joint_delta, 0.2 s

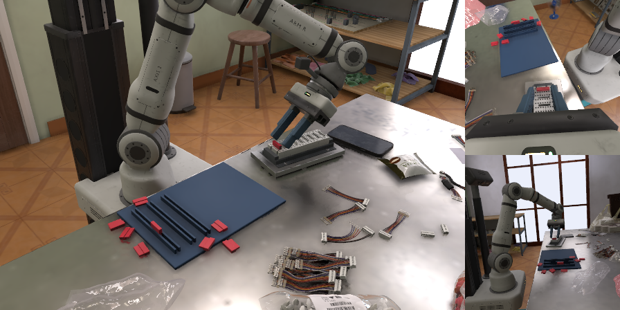R joints -38 13 104 -25 101 -32, 390 140 813, -20 -68 -70, -96 29 0, 34. Torso joints 158. Camera 871 -530 1271, -58 62 -52, 72 69 1

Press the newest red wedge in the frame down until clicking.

R505495490496512489500
